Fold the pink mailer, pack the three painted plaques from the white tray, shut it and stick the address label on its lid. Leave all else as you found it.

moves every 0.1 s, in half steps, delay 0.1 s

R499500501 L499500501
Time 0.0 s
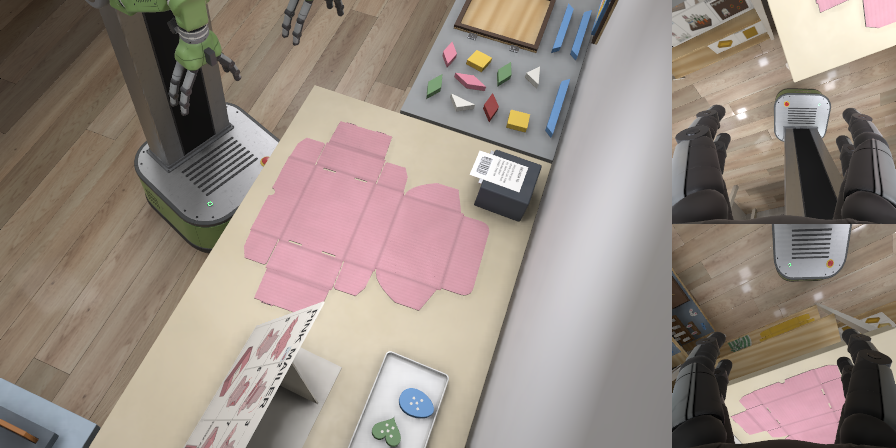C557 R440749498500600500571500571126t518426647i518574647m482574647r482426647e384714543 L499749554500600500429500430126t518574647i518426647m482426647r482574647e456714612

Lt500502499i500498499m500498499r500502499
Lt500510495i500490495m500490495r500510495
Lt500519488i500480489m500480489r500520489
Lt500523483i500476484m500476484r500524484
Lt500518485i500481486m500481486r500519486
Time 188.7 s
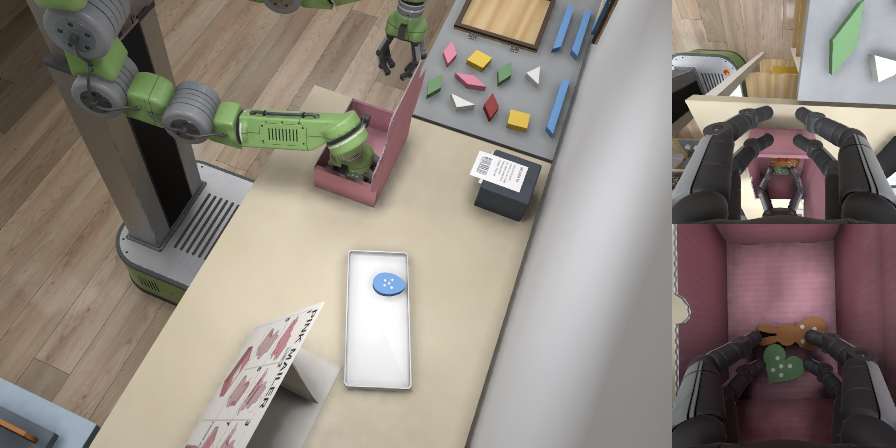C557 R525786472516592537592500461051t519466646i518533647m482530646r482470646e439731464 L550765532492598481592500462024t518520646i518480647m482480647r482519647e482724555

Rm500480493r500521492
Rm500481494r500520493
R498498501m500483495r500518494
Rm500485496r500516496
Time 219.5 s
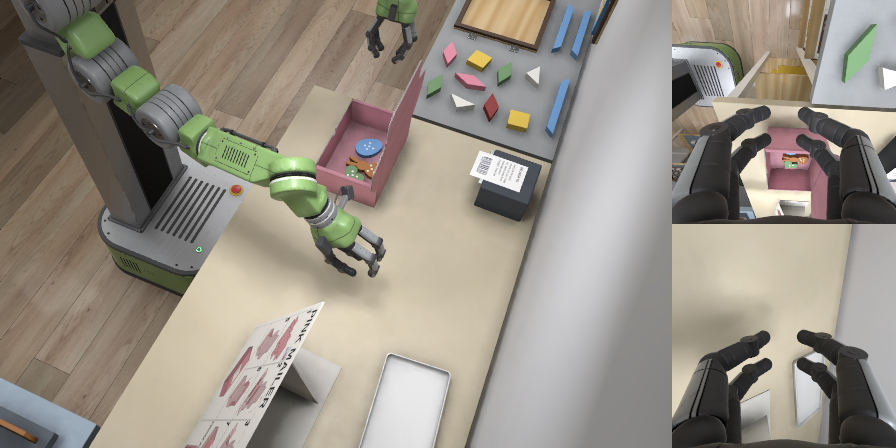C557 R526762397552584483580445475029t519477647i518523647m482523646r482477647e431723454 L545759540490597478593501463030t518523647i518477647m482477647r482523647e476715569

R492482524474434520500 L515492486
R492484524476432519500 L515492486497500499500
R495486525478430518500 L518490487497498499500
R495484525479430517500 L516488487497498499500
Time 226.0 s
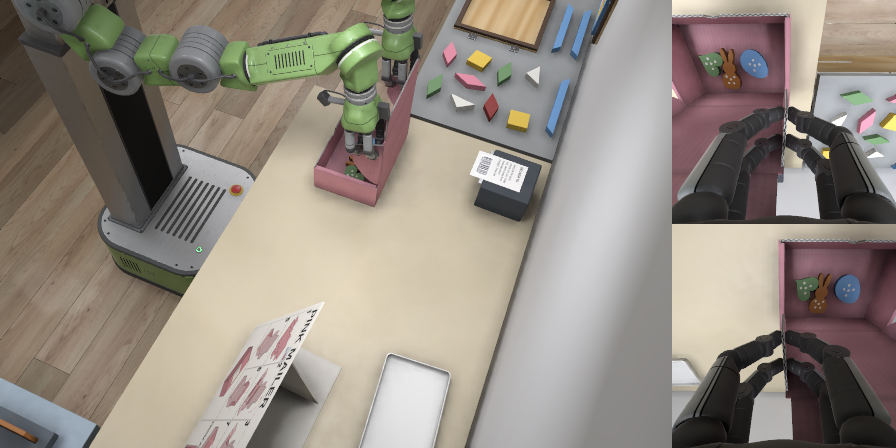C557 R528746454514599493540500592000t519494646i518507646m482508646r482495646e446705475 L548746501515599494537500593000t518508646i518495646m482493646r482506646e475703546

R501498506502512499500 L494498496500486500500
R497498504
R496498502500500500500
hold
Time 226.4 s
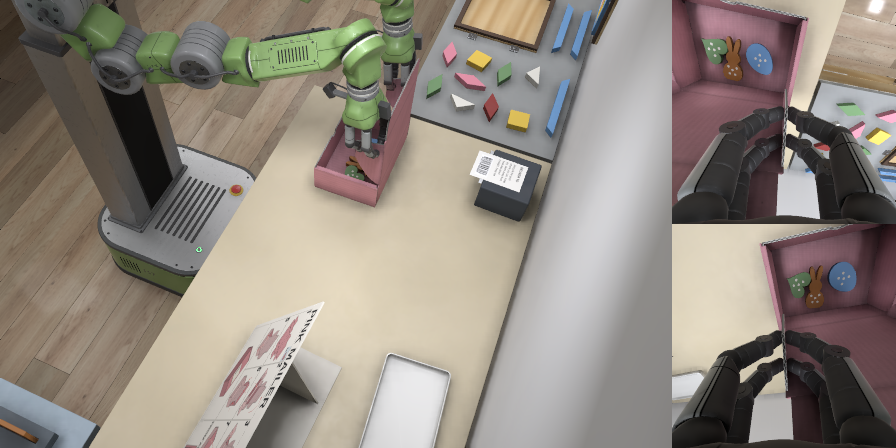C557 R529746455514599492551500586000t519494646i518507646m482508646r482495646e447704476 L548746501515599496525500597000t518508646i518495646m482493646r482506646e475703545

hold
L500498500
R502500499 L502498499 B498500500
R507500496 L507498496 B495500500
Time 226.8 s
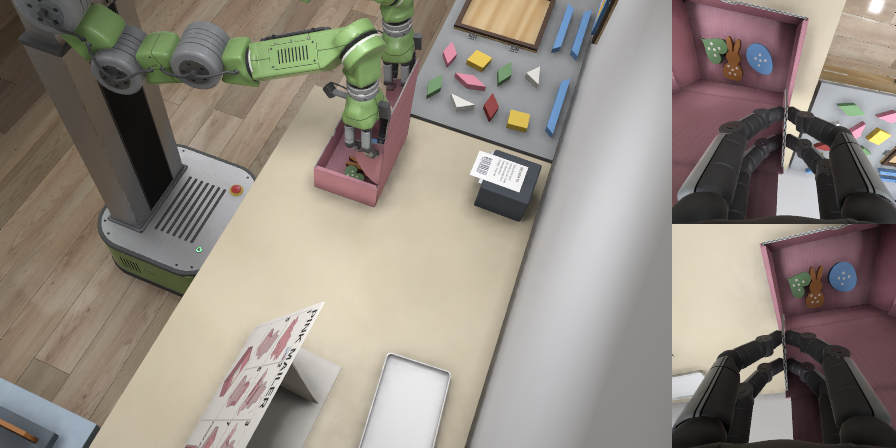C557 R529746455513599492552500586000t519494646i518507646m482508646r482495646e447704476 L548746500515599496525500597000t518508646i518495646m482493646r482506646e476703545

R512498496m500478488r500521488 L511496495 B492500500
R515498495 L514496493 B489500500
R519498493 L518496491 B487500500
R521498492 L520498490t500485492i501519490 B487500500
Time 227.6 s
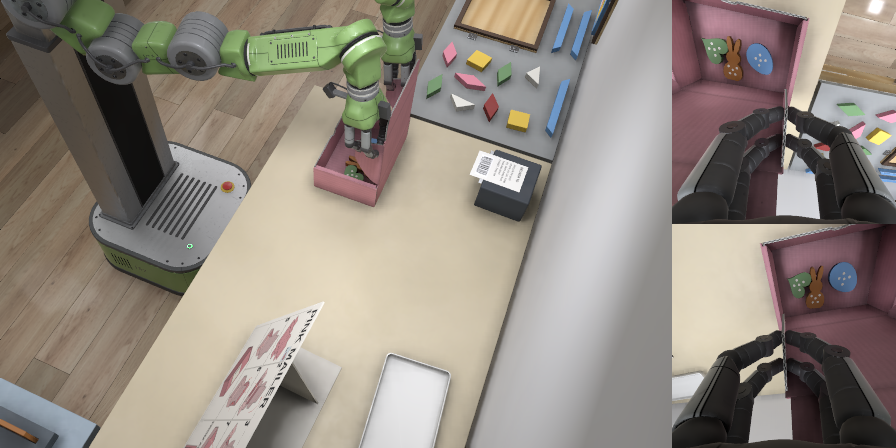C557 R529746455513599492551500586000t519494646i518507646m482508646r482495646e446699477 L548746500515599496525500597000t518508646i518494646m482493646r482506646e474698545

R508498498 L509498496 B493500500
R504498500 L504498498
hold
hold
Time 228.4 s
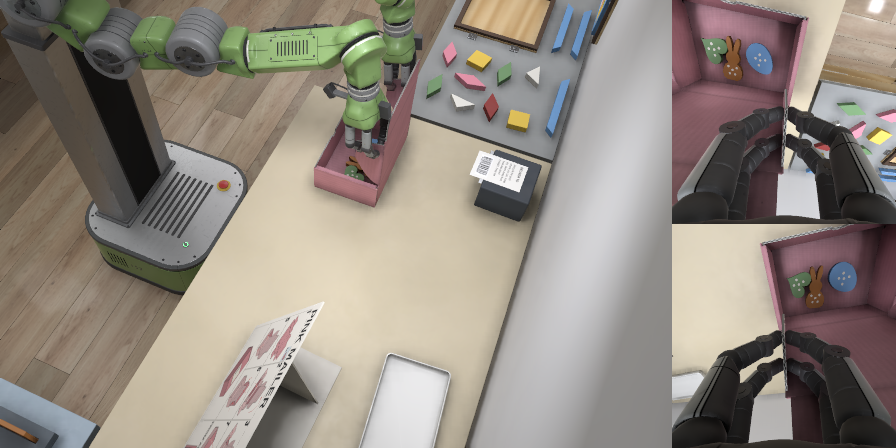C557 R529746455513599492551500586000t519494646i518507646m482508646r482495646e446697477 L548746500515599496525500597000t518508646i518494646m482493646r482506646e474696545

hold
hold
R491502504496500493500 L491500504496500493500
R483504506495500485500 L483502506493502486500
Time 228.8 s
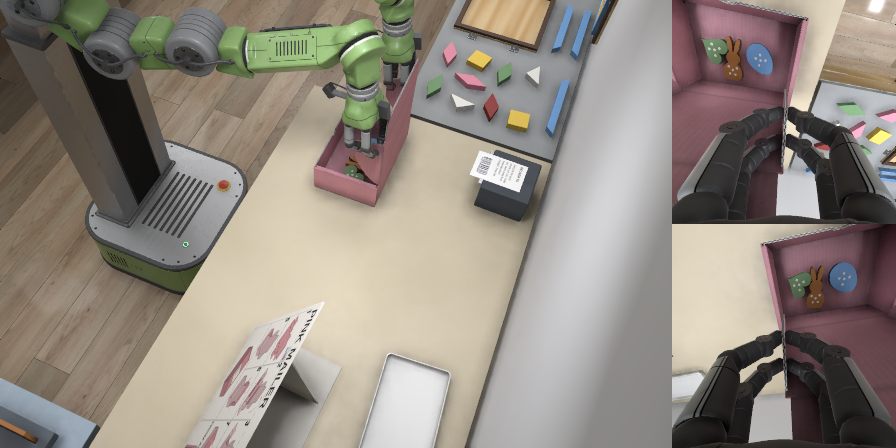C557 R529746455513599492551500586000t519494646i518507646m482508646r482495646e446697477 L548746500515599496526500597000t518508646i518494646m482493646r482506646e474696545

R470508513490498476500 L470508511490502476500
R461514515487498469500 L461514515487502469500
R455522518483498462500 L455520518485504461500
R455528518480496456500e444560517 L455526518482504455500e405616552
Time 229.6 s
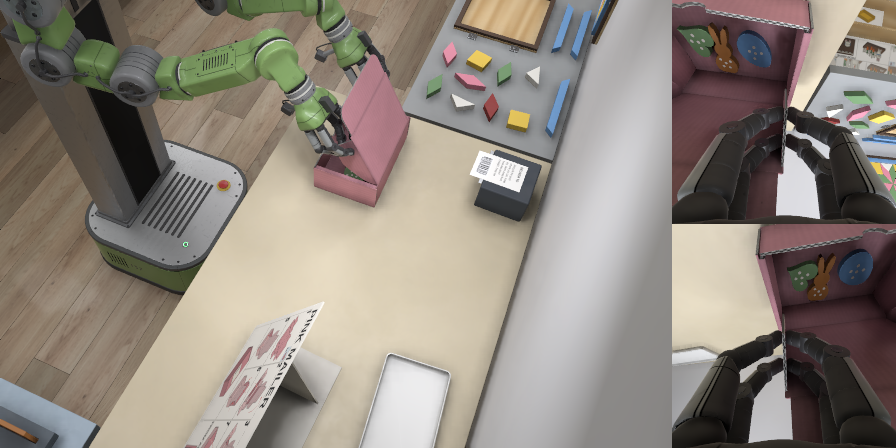C557 R516754461560576473547494588000t519494646i518507646m482508646r482495646e406732488 L535754506561576476530506595000t518507646i518494646m482493646r482506646e439735564

R471548510478498455500 L473548513483502453500
R478544509479498459500 L479544511486502458500
R485536505484498468500 L486536507490502467500i501519490m501523487r501478488
R490524503489498479500 L491524504493502477500
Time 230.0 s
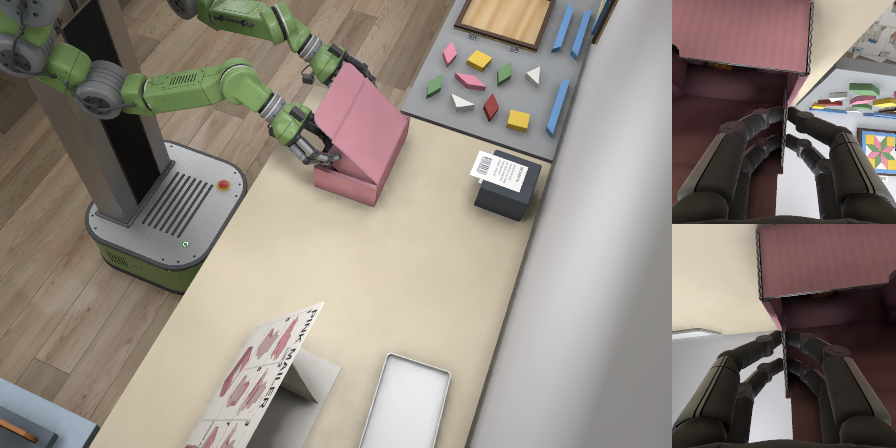C557 R510763463580548464544494590000t519494646i518507646m482508646r482495646e384746492 L530763509581548467534507594000t518508646i518494646m482493646r482506646e421749577

R496506500496498497500 L496504502499502494500
R504486498503498514500 L504486500508502512500
R514464493512500532500 L515464495515500530500
R524450490519500547500 L524448490519500547500
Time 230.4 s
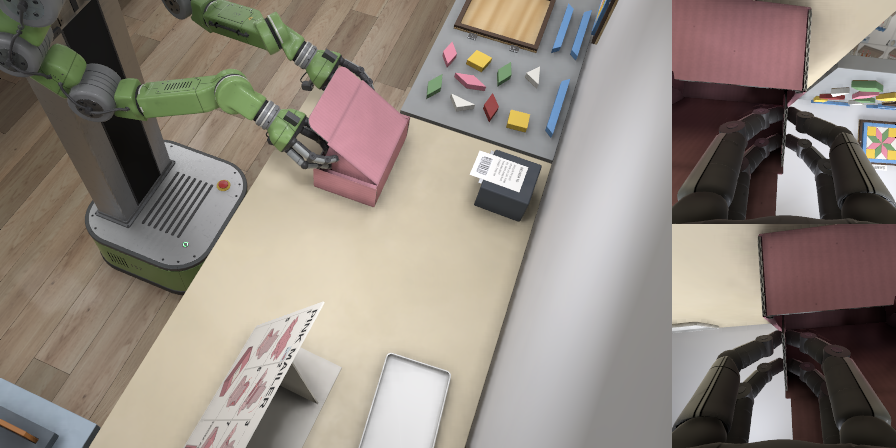C557 R510764463582544464542495591000t519494646i518507646m482508646r482495646e382747492 L529764509583544466536505593000t518507646i518494646m482493646r482506646e419750579

R522452491520498544500 L523452488518502545500
R517466494513500531500 L518464491513502531500
R508480498506500517500 L507480496509500518500
R500488500
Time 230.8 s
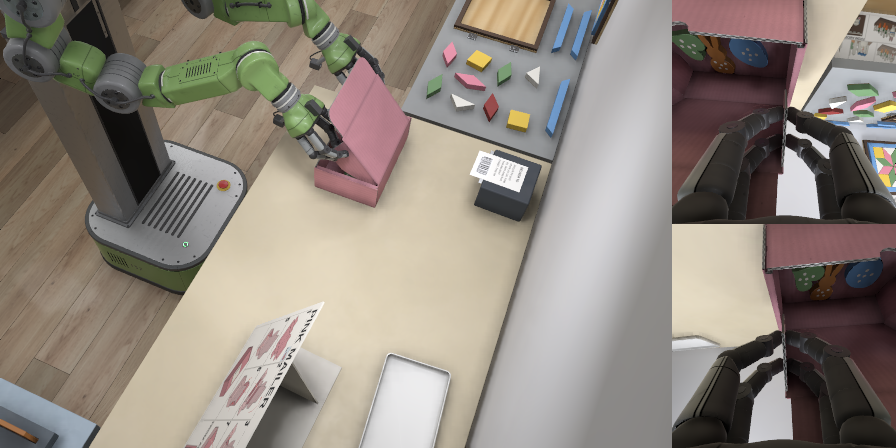C557 R514756461566570471543497590000t519494646i518507646m482508646r482495646e400736489 L534756507566570473535503594000t518508646i518494646m482493646r482506646e434739568

L496494500i501519490m501522487r501478487
Li501519490m501522487r501478487
Li501519490m501522487r501478487
Li501519491m501522488r501478488
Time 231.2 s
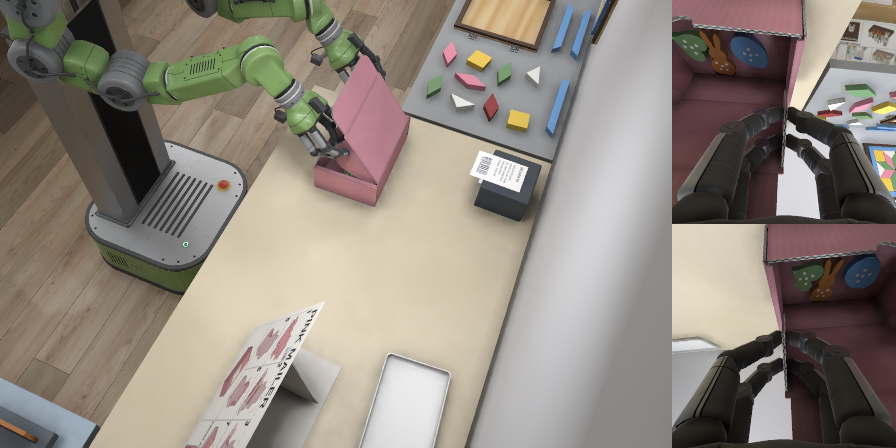C557 R514755461564572472543497590000t519494646i518507646m482508646r482495646e402735489 L534755507564572474535503594000t518508646i518494646m482493646r482506646e436738566

Rt500510495i500486493m500486493r500515493 Lt500490496i501512494m501515493r501485493
Rt500502499i500496499m500497499r500504499 Lt500498499i500503499m500504499r500496499
Rt500499500i500501500m500501500r500499500 Lt500501500i500499500m500499500r500501500
Rt500499500i500501500m500501500r500499500 Lt500501500i500499500
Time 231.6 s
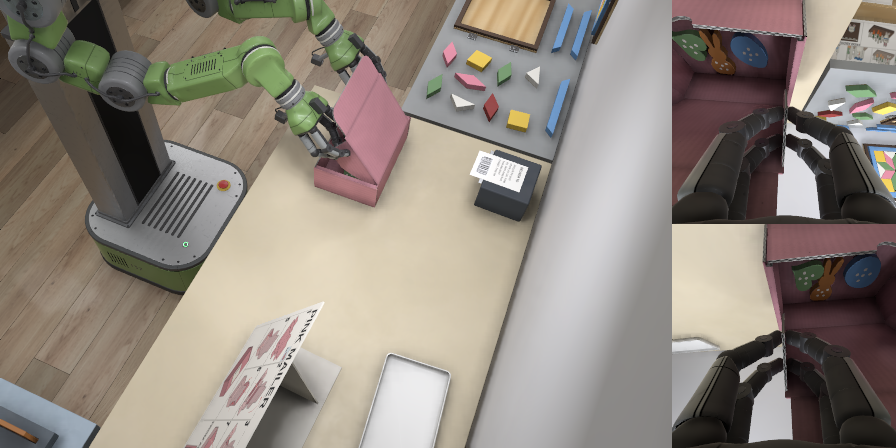C557 R515755461564572472543497590000t519493646i518507646m482508646r482494647e402735489 L534755507564572474535503594000t518508646i518494646m482493646r482507647e436738566

Rt500499499i500502499m500501499r500499499 Lt500501499i500498499m500498499r500501499
Rt500498499i500503499m500502499r500498499 Lt500502499i500498499m500498499r500502499
Rt500494500i500507500m500507500r500491499 Lt500507499i500491500m500493500r500508499
Rt500491500i500508501m500508501r500488499 Lt500509500i500490501m500492501r500510500
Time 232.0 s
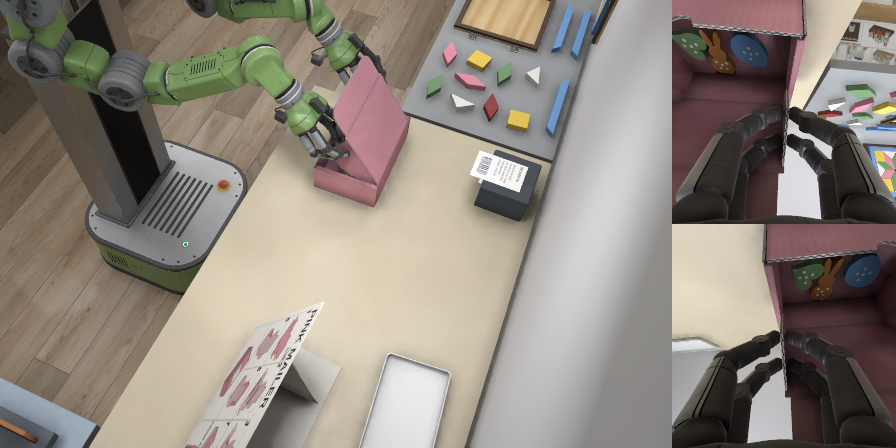C557 R515755461564572472543497590003t519490646i518509646m482510646r482492647e402735489 L534755507564572474535503594003t518511646i518492646m482491646r482510647e436738566

Rt500491500i500507501m500506501r500491500 Lt500508501m500493501r500507501
Rt500496500r500496500 Lt500502501
Rt500500501 Lt500499500
Rt500502500
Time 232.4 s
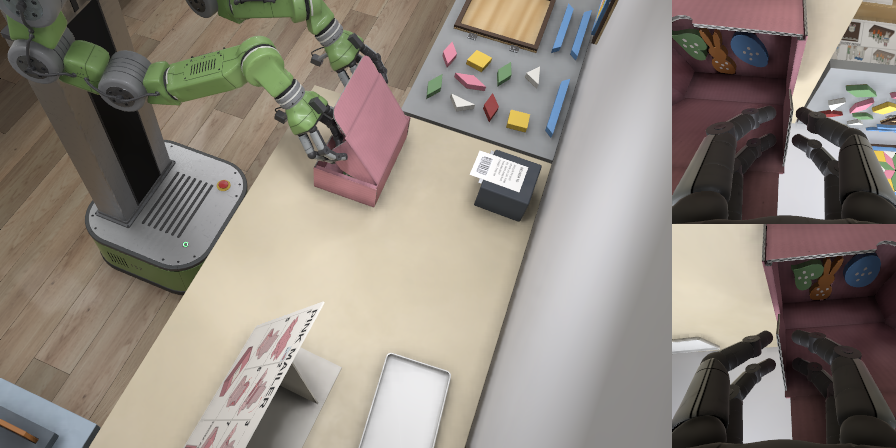C557 R515755461564572472543497590021t519480646i518517647m482517646r482482646e402735489 L534755507564572474535503594022t518520647i518483647m482483647r482518647e436738566

Rr500500501
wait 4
L498498501
R500498500
hold
L500498500
hold
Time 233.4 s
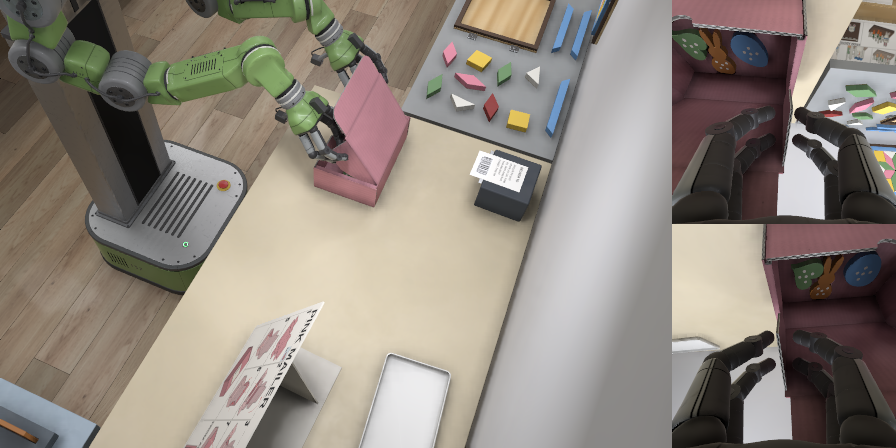C557 R515755461564572472543497590020t519482646i518518647m482518646r482482647e402735489 L534755507564572474535503594021t518519646i518482647m482482647r482518647e436738566

Rt500499500i500501500m500502500r500499500 L498498501t500501501i500498500m500498500r500501500
R495496503503500505500t500494500i500506500m500506500r500494500 L496494504503502505500t500505501i500494500m500494500r500506500
R491492504504498513500m500506500 L494490505506506513500t500505500m500494500
R485484505503496514500 L490484507507506510500
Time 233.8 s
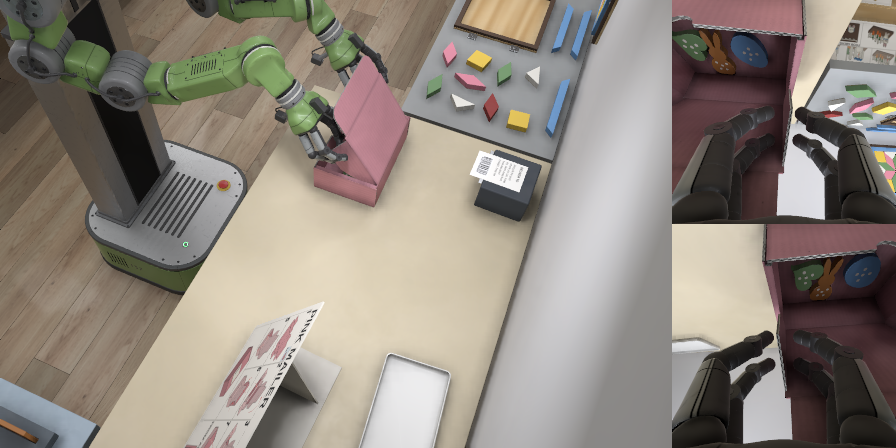C557 R514755461563573472543497590023t519480646i518519647m482520646r482480647e403734489 L534755507563573474535503594024t518520647i518480647m482481647r482520647e437737566

R479476506499494507500 L483476511506506504500
R473470509497494504500 L473470513504506500500
R470466511496496502500 L471464514504506498500
R478474509498496501500 L479476511
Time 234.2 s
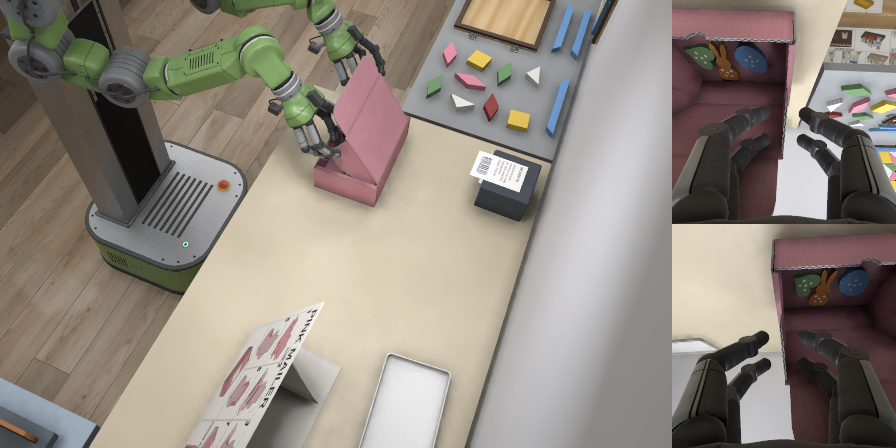C557 R510751462559577475540500592031t519476646i518524647m482524647r482476647e403732489 L531751509559577475540500592031t518524646i518476647m482476647r482524647e437735566

R491490504 L491490504
R500498500 L500498500
hold
hold
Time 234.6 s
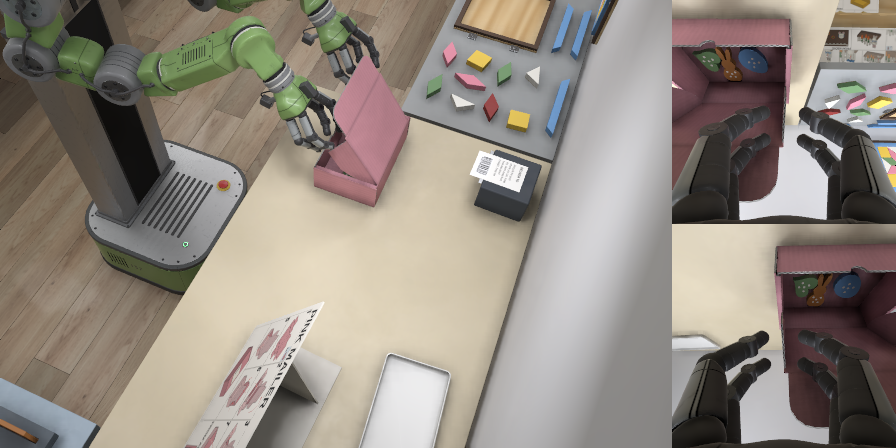C557 R508748463559577475538501592031t519476646i518524647m482524647r482476647e401731489 L528748510559577475541499591032t518524646i518476647m482476647r482524647e436734567

hold
hold
R496498502 L496498502
R496498502 L496498502
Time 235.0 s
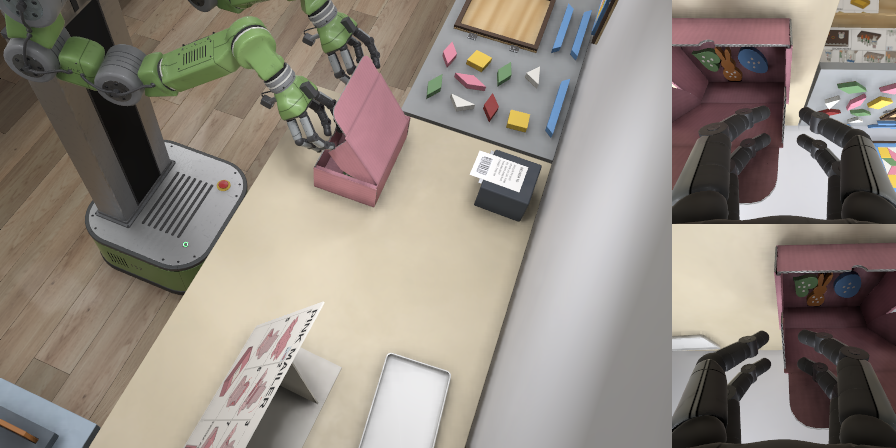C557 R508747463559577475538501592031t519476646i518524647m482524647r482476647e401731489 L528747510559577475541499591032t518524646i518476647m482476647r482524647e436734567

hold
hold
R481498449492486506500t500499500i500501500m500501500r500499500 L504502521495502507500t500499500i500501500m500502499r500498499
R469496397481470512500t500493500i500507500m500507500r500494500 L509506540492506515500t500494500i500505500m500506499r500494499
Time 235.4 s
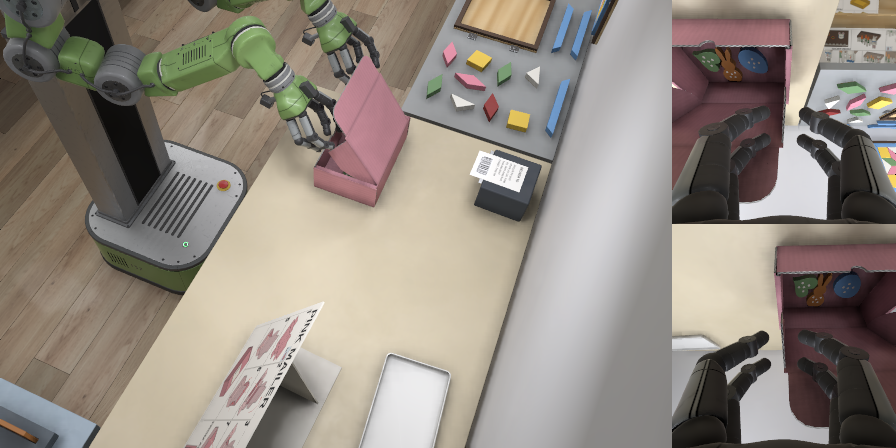C557 R507747462558577475537502593031t519476646i518524647m482524647r482476647e401731489 L528747511558577474541500591032t518524646i518476647m482476647r482524647e436734567

R476484380473452518500t500488500i500512500m500512500r500488500 L510510542488508521500t500490500m500505500
R496470386466440521500t500484500i500517500m500517500r500484500 L510512538485508528500t500496500i500505500m500504500r500495500
R536448420462436523500t500483500i500518500m500518500r500482499 L512516532481510534500t500496500i500505500m500504500r500496500
R571430462462434526500t500482501i500519500m500519500r500481500 L512518530479512535500i500505500m500505500r500496500
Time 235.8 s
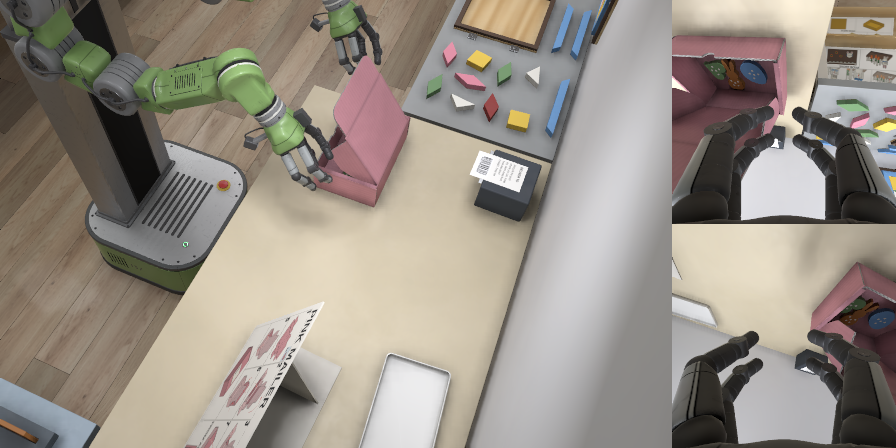C557 R505743437556581480498525597059t519462646i518537647m482537647r482463647e405728480 L530750519541583463545517588019t518517646i518481647m482481646r482518646e439732571

R589424507462434526500t500482500i500519500m500519500r500481500 L513522527479512538500i500503499m500503499r500498499
R591428544461434524500t500483500i500519500m500518500r500481500 L512524523479510538500t500493497i500510496m500510496r500490496
R585436572460434522500t500482499i500518499m500518499r500482499 L509524518479510535500t500499500i500502500m500502500r500499500
R575446592462436521500t500488500i500514499m500514499r500486499 L507526510479512535500t500495498i500508498m500507498r500493498
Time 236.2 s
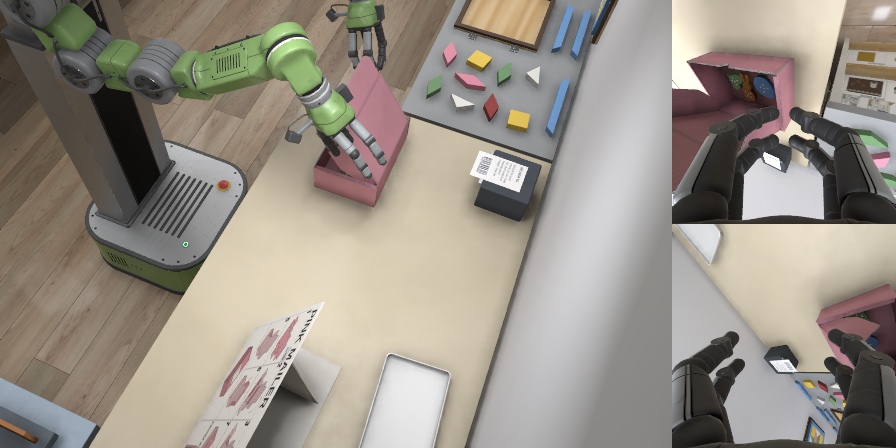C557 R524728440549586483446544572106t519439647i518561647m482560647r482439647e426712473 L532756524514584447543543579007t518511645i518489645m482489644r482512644e450726574

R564460606469446518500t500493500 L507530501478512536500t500503502i500496502m500497502r500503502
R556472613476458514500t500495500m500504500 L506530495479512535500m500497502
R549484616487478509500t500497500 L505528488481510534500
R541492618t500499500 L504528482482510531500r500502501
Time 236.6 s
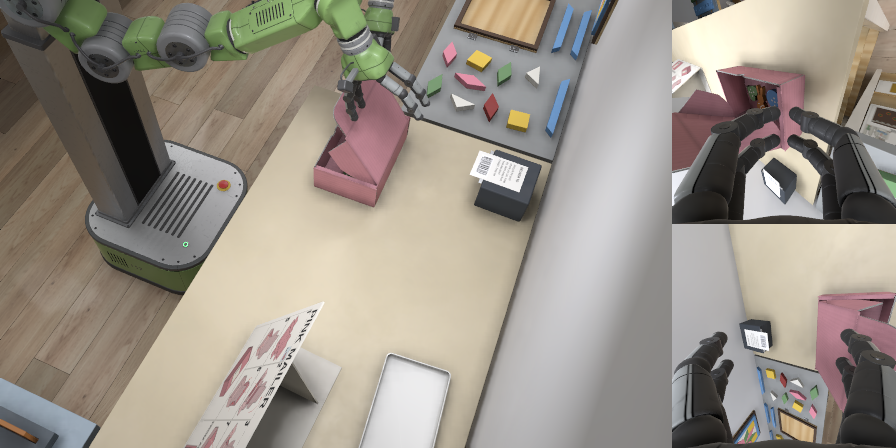C557 R538721463543588482419547536126t519427647i518572646m482572646r482428646e440699482 L534762523487574434535566567010t518513647i518487646m482487646r482513646e463721576

R535500619499500498500t500501500 L501526475484508526500m500499500
R530506610 L499522471487506522500
R516504568 L496512479493504513500
R502500521
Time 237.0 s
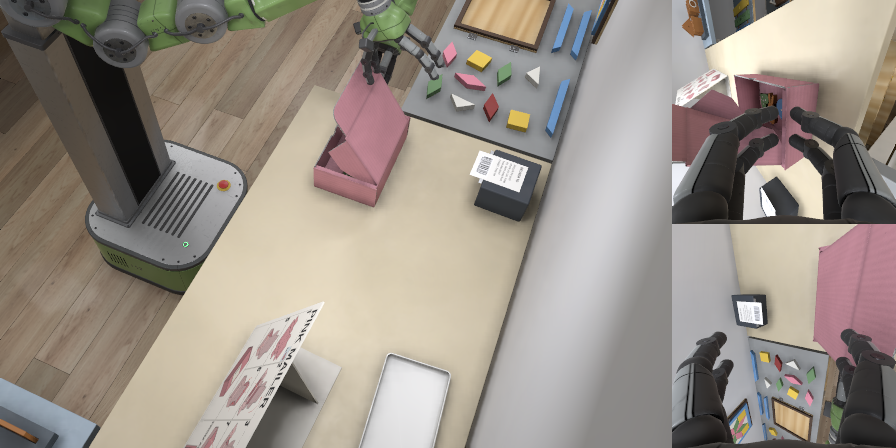C557 R546721487542588481419547535126t519428647i518572646m482572647r482428646e446694495 L534768518468562428524579557012t518514647i518486646m482486647r482514646e477716575

hold
hold
hold
hold
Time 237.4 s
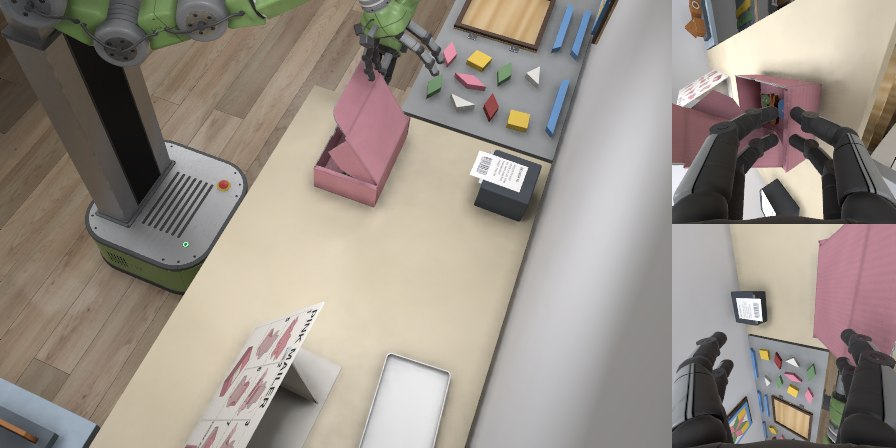C557 R546721488543588481419547535126t519428647i518572646m482572647r482428646e447693496 L534768517468562428525579557012t518514647i518486646m482486647r482514646e478715574

L498502501
R499500498
hold
hold
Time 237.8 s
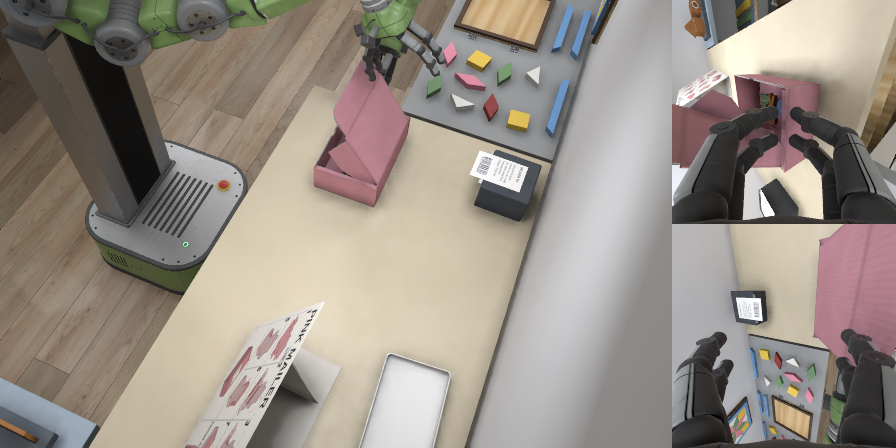C557 R547722488543588481419547535126t519428647i518572646m482572647r482428646e447693496 L534768517468562428524579557012t518514647i518486646m482486647r482514646e478715574

hold
hold
R495502498 L496506493
R493504499 L497514486
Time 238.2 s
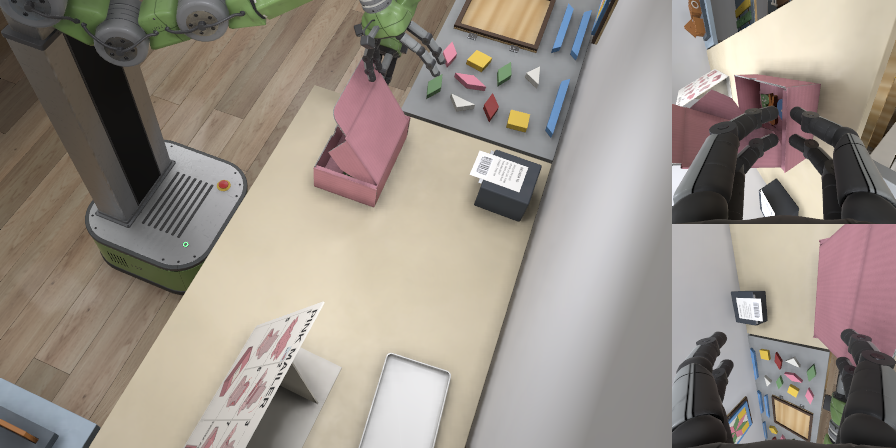C557 R547722488543588481419547535126t519428647i518572646m482572647r482428646e447693496 L534768517469562428525579557012t518514647i518486646m482486647r482514646e478715574

R491504500 L496518482
R489504501 L496518484500500500500
R487504502 L495520489
R487504502 L496520496
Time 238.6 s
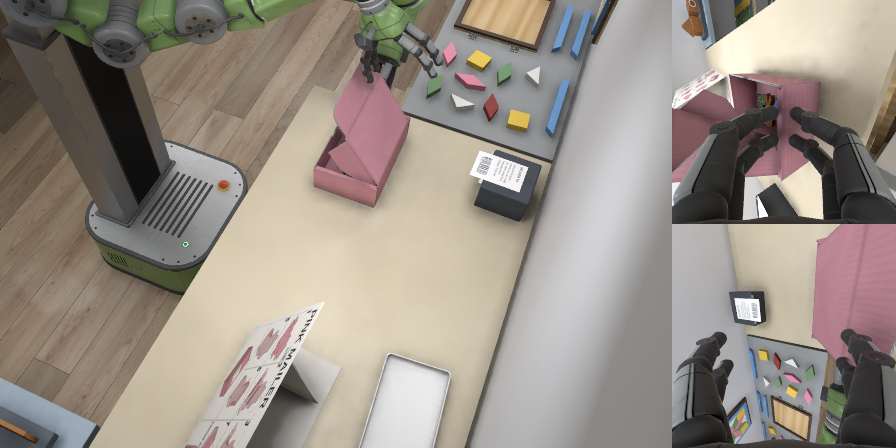C557 R545723488543588481419547535126t519428647i518572646m482572647r482428646e446695496 L534773514468561428524579556012t518514647i518486646m482486646r482514646e479717572

R486504503 L496522500
R483506506 L496526500i500501500
R464524513 L495524498i500504499m500504499
R444542521 Li500507499m500507499
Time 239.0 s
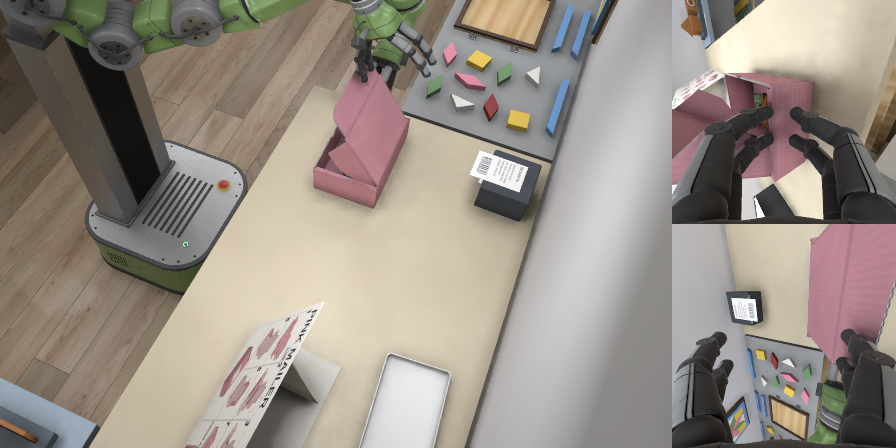C557 R540725491543588481419547535126t519428647i518571647m482572647r482428646e442700497 L535775514468560427525580555019t518514647i518479648m482479648r482514646e481718572

R438554524 Li500510498m500510498
R442558522 Li500512498m500511498
R447566520501502502500 Li500513497m500513497
R453572519 L491516496504500500500i500514497m500514497
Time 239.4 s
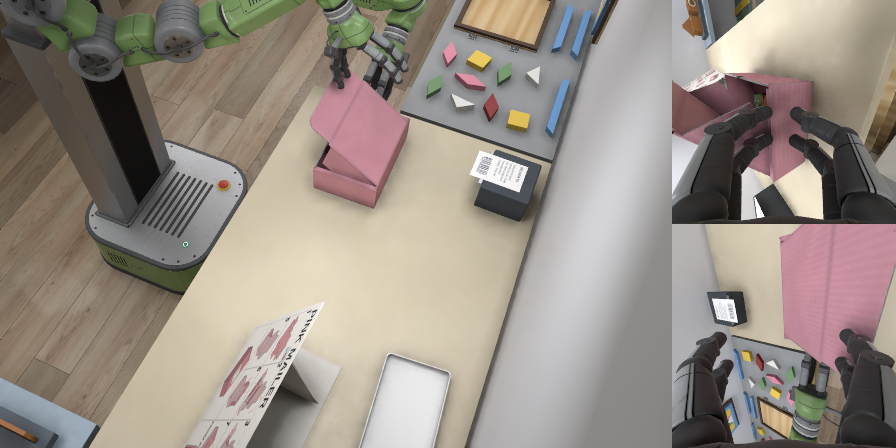C557 R529736496544588481420548535126t519428647i518571647m482571647r482428646e433711499 L534775514468560427525580555019t518514647i518479648m482479648r482514646e481718572

R459578516i500502499 Li500515497m500514496
R466582512i500503499m500502499e477526503 Li500515496m500515496e490534498
R473586509 Li500516496m500515496
R480584505 Li500516495m500515495
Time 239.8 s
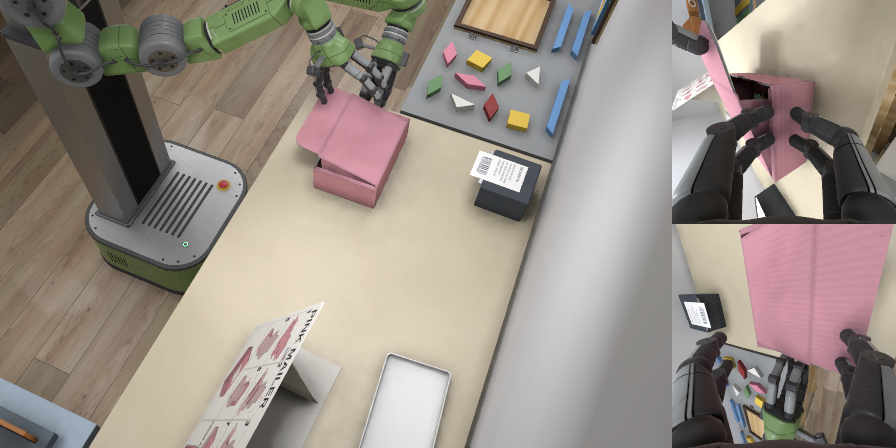C557 R521753499543588481419547536126t519428647i518571647m482571647r482428646e422721500 L534775514468560427525580555017t518514647i518481648m482482648r482514646e480720572

R490568503 Li500517495m500516495
R500554500i500502500 Li500517495m500516495
R507544496 Li500518495m500516494
R508542494m500501500 Lm500517494
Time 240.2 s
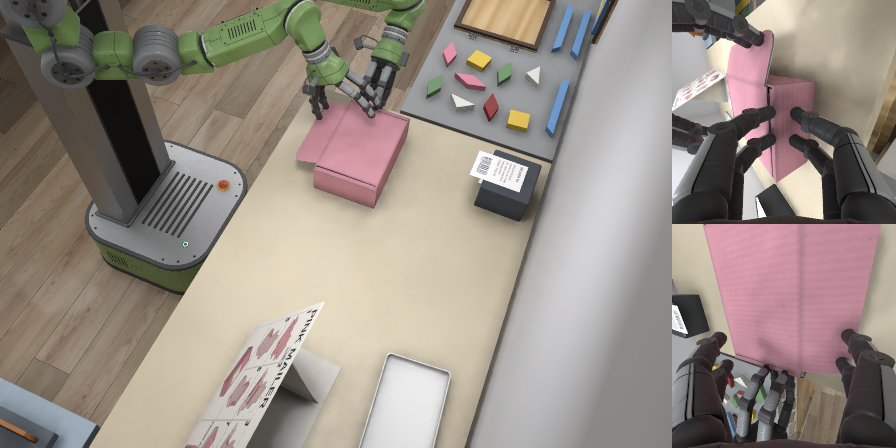C557 R519767500543588481419547536126t519428647i518573646m482572646r482428646e418727500 L534775514468560427525580555015t518514647i518483647m482483648r482514646e480721572

R503534496 Li500518494
R496528500
R494528501i500499500 Li500519493m500517493
R496524500 Lm500518493
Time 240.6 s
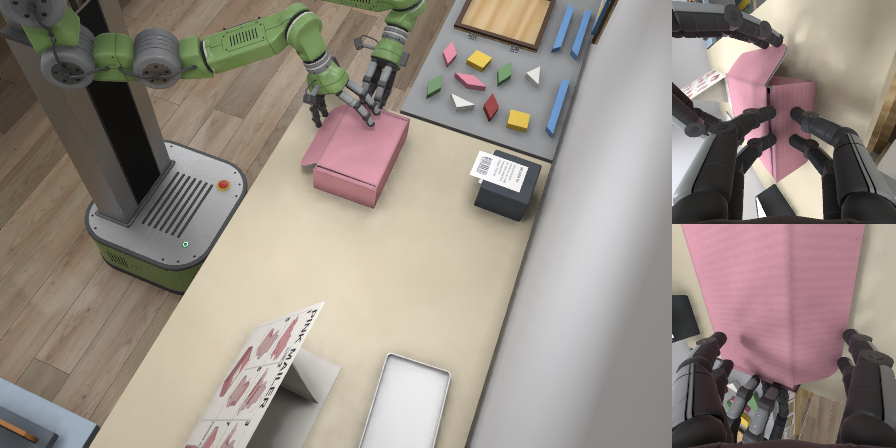C557 R519773500542589481419546536126t519428647i518574646m482574646r482428646e418730499 L534775514468560427525580555015t518514647i518483648m482484647r482514646e480721572

R504510498i500498500m500497501 Li500519493
R511490495i500497501m500496502 Li500519493
R520466490 Li500519493
R530446487i500495502m500494503 Li500520493m500518493
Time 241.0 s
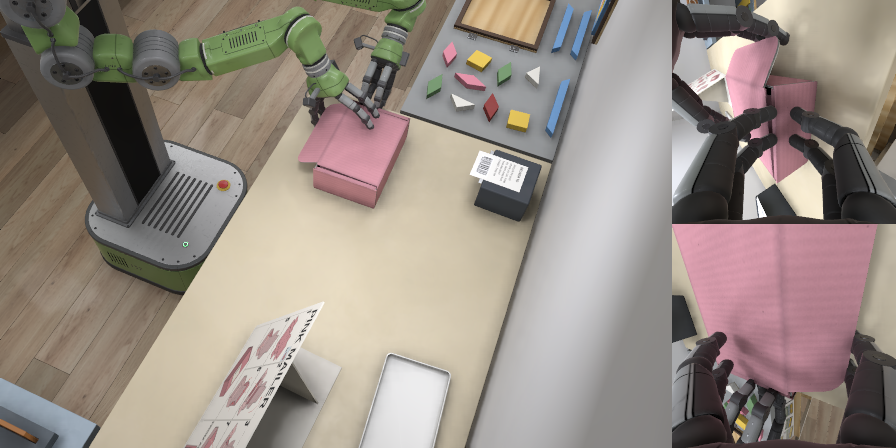C557 R520773499542589481419546536126t519428647i518576645m482577645r482428646e418730499 L534774514468560427525580555014t518514647i518484647m482485647r482514646e480721572

R535436485m500492503
R536436482i500493502 Li500519493
R541444479i500492503m500490504 L494526501
R546458479m500490504
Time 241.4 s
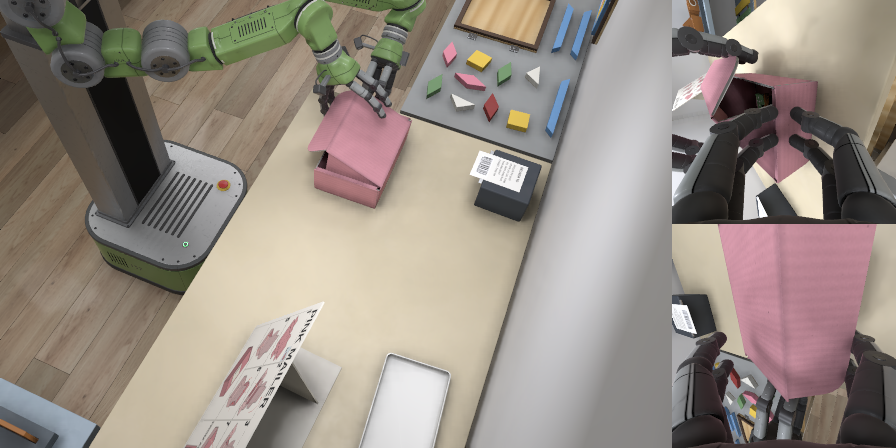C557 R525761497543589481419547536126t519428647i518574646m482576645r482428646e424724499 L534774513469560426525580555013t518514647i518485647m482486647r482514646e480721572

R551476477m500490503
R552492474i500496502m500492503
R538500481
R520502490 Li500519492
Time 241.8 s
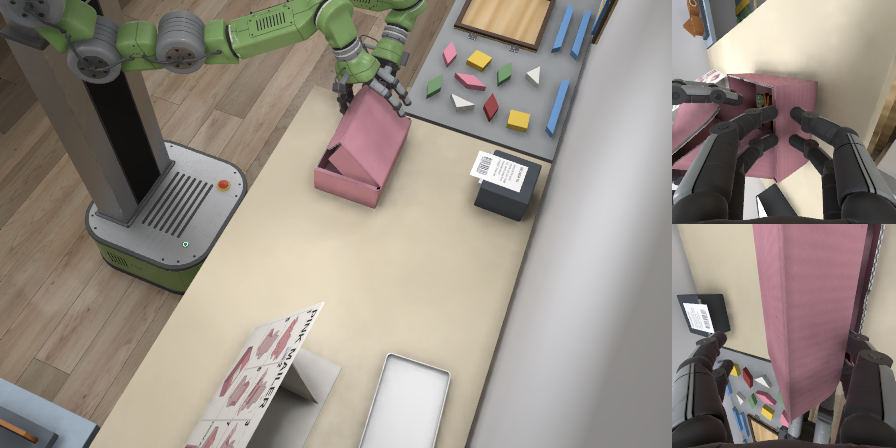C557 R535757492542589481419546536125t519428647i518569648m482570647r482428646e433717498 L534774513468560426525580554013t518514647i518485647m482486647r482514646e480721572

Ri500501500m500497501
Ri500503499
Rm500500499 Li500520492
Ri500503499m500501499
